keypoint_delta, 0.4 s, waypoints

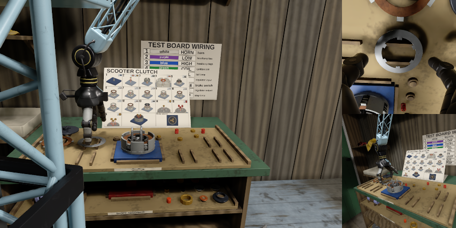R -286 341 895, 0 100 0, -13 0 99, 112, tips 0 -69 176, 30 125 157, 0 66 178, -30 124 157. Camera 405, 1 28 96, 100 -4 0

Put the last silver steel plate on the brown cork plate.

R499531498502502500499497508t500500500i500499500m500500500r500500500
